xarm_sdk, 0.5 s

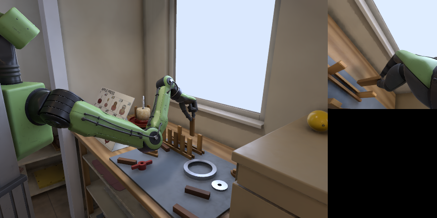R 546 -518 180, -15 -38 -91, 83 -55 9, 0, tips 15 36 124, 16 56 125, 6 44 64, -10 42 56. Camera -473 -678 529, 92 28 -28, 29 -96 0
arm.set_servo_cartesian([545.9, -518.0, 179.6, 174.3, 23.8, 54.2])
arm.set_gripper_position(0)
arm.move_thumb(15.3, 36.3, 124.1)
arm.move_index(16.3, 56.3, 125.3)
arm.move_middle(6.5, 44.0, 63.9)
arm.move_ring(-9.9, 42.1, 56.4)

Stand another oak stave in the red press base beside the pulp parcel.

arm.set_servo_cartesian([531.7, -540.0, 250.9, 155.4, 23.6, 45.9])
arm.set_gripper_position(5)
arm.move_thumb(16.1, 46.7, 120.4)
arm.move_index(18.0, 45.4, 121.4)
arm.move_middle(6.5, 45.0, 62.9)
arm.move_ring(-9.8, 42.3, 56.0)
